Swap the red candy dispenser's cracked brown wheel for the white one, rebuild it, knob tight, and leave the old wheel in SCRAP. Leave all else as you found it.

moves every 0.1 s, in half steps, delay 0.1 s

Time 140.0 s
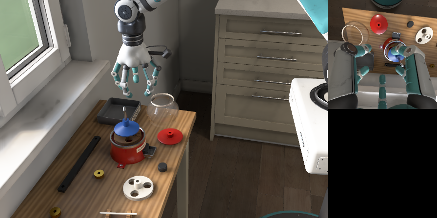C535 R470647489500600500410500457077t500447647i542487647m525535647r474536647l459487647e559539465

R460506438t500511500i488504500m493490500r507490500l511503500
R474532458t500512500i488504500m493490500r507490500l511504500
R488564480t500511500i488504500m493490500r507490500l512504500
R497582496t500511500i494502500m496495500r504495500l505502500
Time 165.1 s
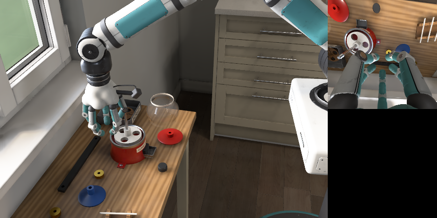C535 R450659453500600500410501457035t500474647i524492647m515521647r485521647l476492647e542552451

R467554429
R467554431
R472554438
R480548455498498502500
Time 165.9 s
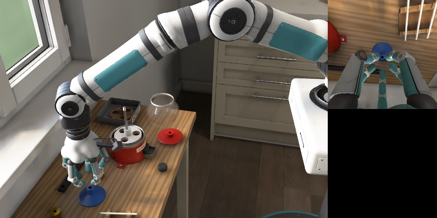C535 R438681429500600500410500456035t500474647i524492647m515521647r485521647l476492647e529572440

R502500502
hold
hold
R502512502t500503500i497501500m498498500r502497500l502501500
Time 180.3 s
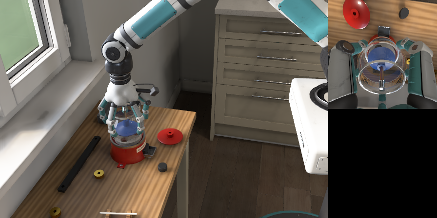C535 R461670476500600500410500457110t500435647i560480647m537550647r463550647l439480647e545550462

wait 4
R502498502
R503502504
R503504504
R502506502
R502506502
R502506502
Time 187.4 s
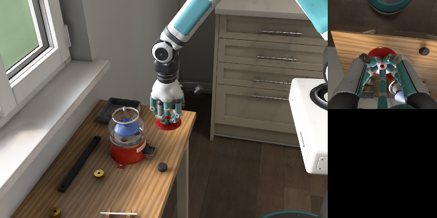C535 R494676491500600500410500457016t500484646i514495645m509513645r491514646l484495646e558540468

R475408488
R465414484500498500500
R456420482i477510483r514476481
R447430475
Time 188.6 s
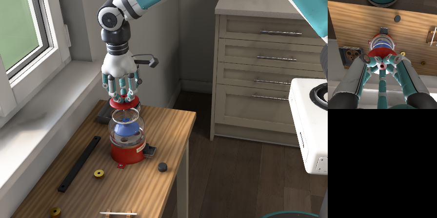C535 R462647476501600500410501456016t500484646i514495645m509513645r490514646l484494646e553542460

hold
R502500502
hold
hold
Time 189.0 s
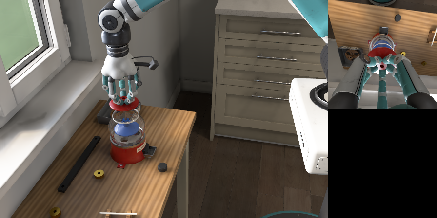C535 R462649476500600500410500456016t500484646i514495645m509513645r490514646l484494646e553542460

hold
R502500502
R503504504
R503508504
R502508502
R502508500
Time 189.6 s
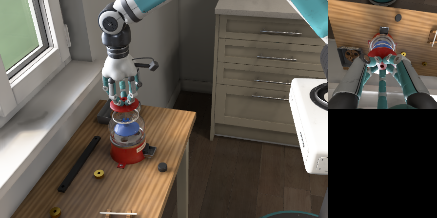C535 R462650477500600500410500456016t500484646i514495645m509513645r490514646l484494646e552543460

R502508500
R502508502
R502508502
R502508502
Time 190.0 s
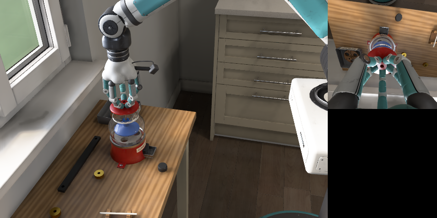C535 R462652477500600500410500456016t500484646i514495645m509513645r490514646l484494646e552543460

R502506502
R502506502m487478483r512475481l526508481
R502508502
R502510502
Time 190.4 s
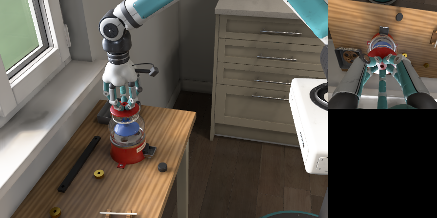C535 R462654477500600500410500456016t500484646i514495645m509513645r490514646l484494646e551544461

R502508502
R502508502
R504508501
R504508501
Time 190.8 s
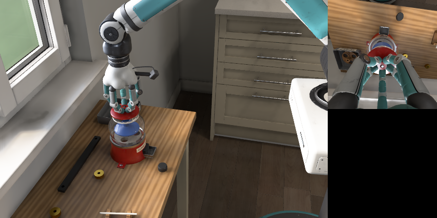C535 R462657477500600500410500456016t500484646i514495645m509513645r490514646l484494646e550545461

R502508502
R502508502
R502506502
hold
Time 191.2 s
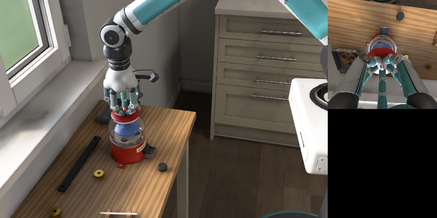C535 R462659477500600500410500456016t500484646i514495645m509513645r490514646l484494646e549545461

hold
Rt500510495i488505493m493488493r506486492l514505492
R502500502t500501500i499500500m500499500r500499500l501500500
Rt500499500i501500500m500501500r500501500l499500500
hold
Rt500499499i500500499m500500499r500500499l500500499
R502498502t500501499i499501499m499499499r501498499l502500499
R504484501500492500500t500498500i502499500m501501500r498501500l498499500
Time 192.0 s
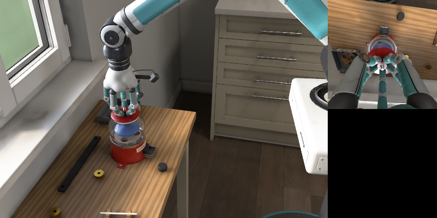C535 R462659477500600500410500456021t500482646i516494646m510515646r489516646l482494646e549546461

R504468501500484500500t500493500i507498500m505505500r496505500l494498500
R506454499500474500500t500487500i512496500m508509500r492509500l488496500
R511452492500466500500t500488500i512496500m509511500r492510500l488496500
R530466476500464500500i509497501m506507501r495507501l492498501
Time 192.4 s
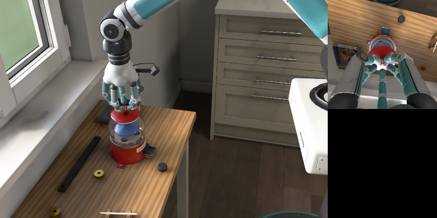C535 R462653477500600500416500446031t500476646i521493645m513519646r486520646l478492646e552543460

R551486458500464500500
R565504445498464500500
R570518440498464500500
R567536445500464500500t500500501
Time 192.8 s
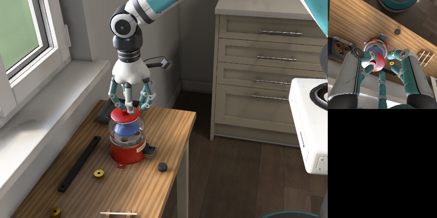C535 R472650468500600500434500425048t500468646i530490646m519526647r481526647l469490647e560536456

R560554450500464500500
R548570461500464498500
R537580471500464498500
R527588481500464500500
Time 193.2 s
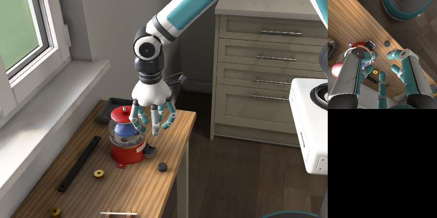C535 R485661457500600500458500409048t500468647i530490646m519526647r481526647l469490647e564534453

R520586488498464500500
R511572494498464500500
R506554499500466500500
R504534499500472502500
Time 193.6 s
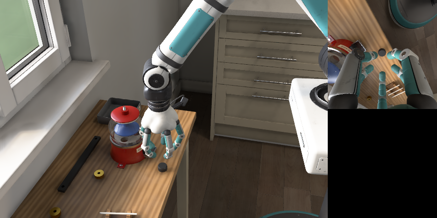C535 R489680453500600500485500401048t500468647i530490646m519526647r481526647l469490647e555540452

R502520500500480502500
R502508502500490500500
hold
hold
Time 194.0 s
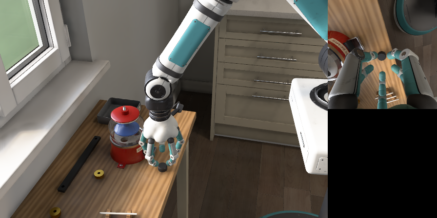C535 R489686453500600500501500400048t500468647i530490646m519526647r481526647l469490647e552542452

hold
R503514504t500504500i497501500m497497500r502497500l504501500
R503530504t500503499i498501499m498497499r502497499l503501499
R502538502t500509496i489504495m492490495r507489495l512504495
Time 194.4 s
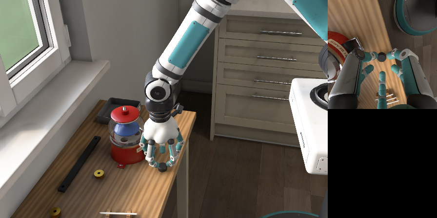C535 R489688453500600500501500400045t500470647i529490646m518525647r482525647l471491647e551543452

R502538502t500503500i498501500m499498500r501498500l502500500
R502528502t500505501i497501501m498497501r502497501l504501501
R502516502t500505502i497501503r502497502l503501502
R502506502t500504501i493502502m498498501r502498501l503501501
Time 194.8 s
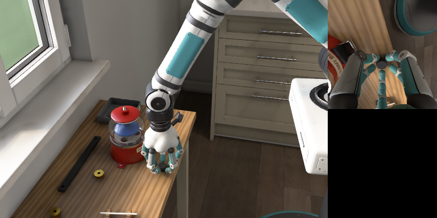C535 R489696453500600500501500400035t500475647i525492646m515520646r484521646l476492646e546548452

Rt500505500i496501500m497496500r503496500l504501500
Ri496501500m497496500r503497500l504501500
Rt500507497i491503495m494493496r506492496l509503496
Rt500513492i481506489m489485489r512484489l518506489
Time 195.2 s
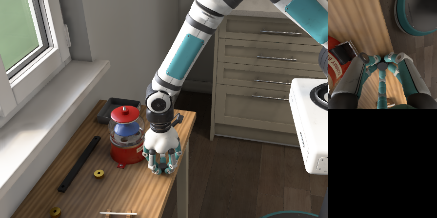C535 R489696453500600500501500400027t500480647i520493647m513518647r487518647l479493647e545548452

Rt500516490i478507486m487483486r513481486l521507486
R502496502500498500500t500513493i482506490m490486490r511484489l517506490
R502482502500492500500t500515491i479507486m488483487r513481486l520507487
R502462502498484502500t500516491i477508485m487481486r514480485l522508486
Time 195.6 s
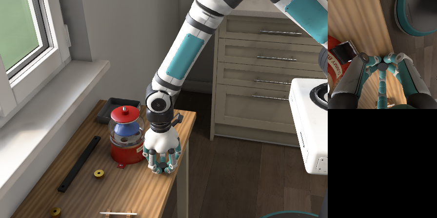C535 R489696453500600500502500400024t500481646i518494646m512517645r488517646l482493645e545548452

R500438502498474500500t500517490m487480485r514479484l522508485
R499420504500466500500
R493410507500464500500
R490406512500464500500l522509485
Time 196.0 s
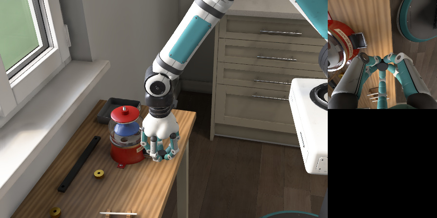C535 R489681454500600500524500403023t500481646i518494645m512516645r488517646l482493645e553541452

R483406517500464500500
R478410522500464500500
R469416530500462500500
R460424536500462500500
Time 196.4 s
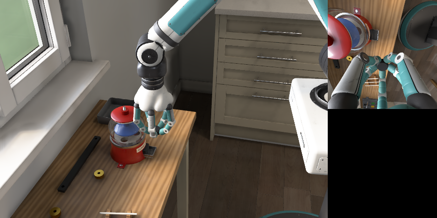C535 R484661458499600500550500413023t500481646i518494645m512516645r488517646l482494645e563534453

R449436544500464498500
R440450552500464500500
R437466558500464500500
R437480556500464500500
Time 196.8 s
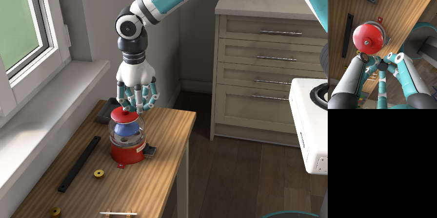C535 R472648468500600500573500431023t500481646i518493645m512516645r488517646l482494645e562536456

R449498546500464502500i478509485m487480486
R467512530500464502500
R486516515500472502500
R499514504500480502500
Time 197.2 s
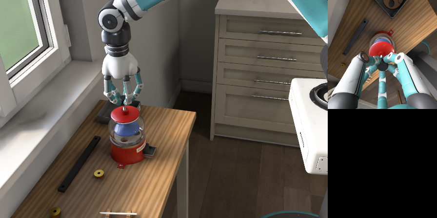C535 R462649477500600499588499453023t500481646i518494645m512516645r488517646l482494645e553542460

R502506502
R502500502502498500500
hold
hold
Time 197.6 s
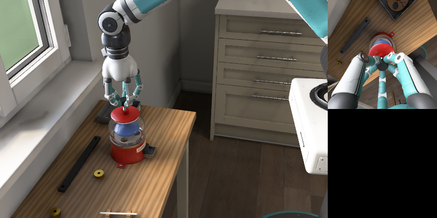C535 R462650477500600500591500459023t500481646i518494645m512516645r488517646l482494645e552543460

hold
R502500500i478510486m488480486r513478484
R500504500
R500508502
R502508502
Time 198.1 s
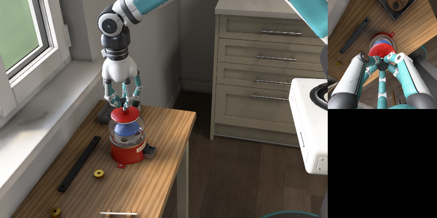C535 R461651477500600500591500459023t500481646i518494646m512516645r488516646l482494645e552543460

R502508502
R502508502
R502508502
R502508502
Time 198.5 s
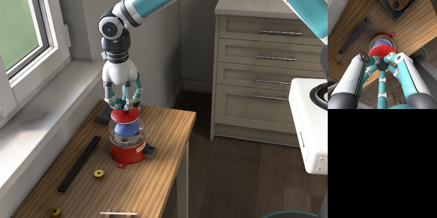C535 R461653477500600500591500459023t500481646i518494646m512516645r488516646l482494645e551544461

hold
hold
R502502502498544500500l521510486
R504502501498588500500
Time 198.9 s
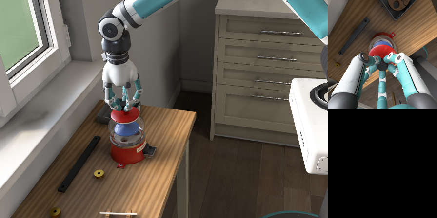C535 R461654477500600500589500455023t500482646i518494646m512516645r488517646l482494645e551544461

R504502501500602500500
R504502501500604500500
R504502501500604500500
R504502501500604500500
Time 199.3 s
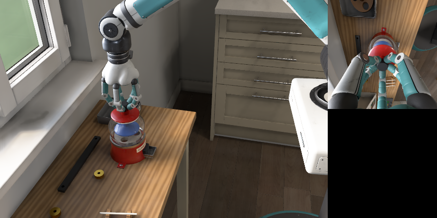C535 R461654477499600500532500405023t500482646i518494646m512516645r488517646l482494645e551544461

R504502501500604500500
R504502501500604498500
R504502499500604498500
R504502499500604500500
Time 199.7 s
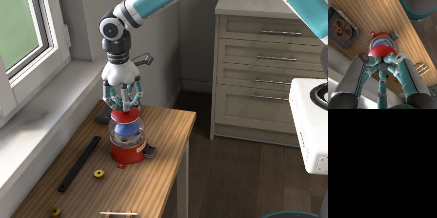C535 R462654477500600500456500410023t500482646i518494646m512516645r488517646l482494645e551544461

R504502501500604500500
R504502499500604500500
R502502500500604500500
R502502500498604500500
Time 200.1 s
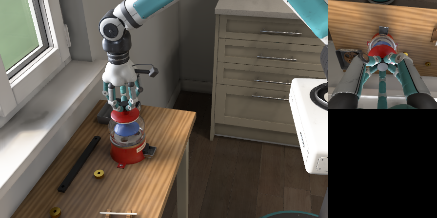C535 R462654477500600500405500469023t500482646i518494646m512516645r488517646l482494645e551544461

R502502500498604500500
R502502500500604500500
R502502500500604500500
R502502500500606500500
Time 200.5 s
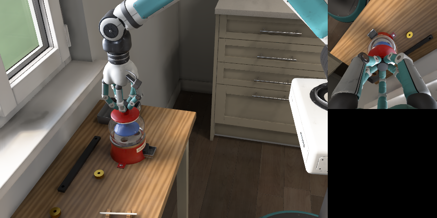C535 R462654477500600500411500545023t500482646i518494646m512516645r488517646l482494645e551544461

R502502502500606500500i479510486r513477483l522509486
R502502502500604500500
R502502502500604500500
R502502500500604500500
